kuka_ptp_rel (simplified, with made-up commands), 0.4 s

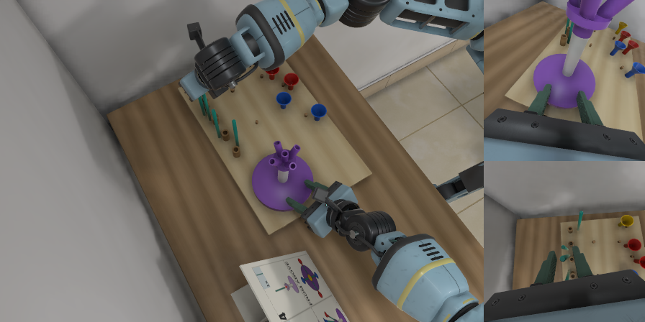R joints 135 31 -108 50 -103 90 -93, 695 -434 176, 17 -47 -87, -94 -34 0, 32. L joints 127 6 -117 87 67 -16 39, 560 -156 49, 33 -71 -62, -91 -41 0, 50. Torso joints 379. Base. Camera 738 106 973, -8 -38 -92, -94 33 -6

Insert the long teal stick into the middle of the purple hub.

R: PTP_REL {A1 -0.06, A2 -0.02, A3 -0.02, A4 0.03, A5 -0.06, A6 -0.11, A7 0.12}
R: GRIP(0.0)
L: PTP_REL {A1 0.01, A2 -0.03, A3 -0.03, A4 -0.04, A5 0.06, A6 0.02, A7 -0.04}
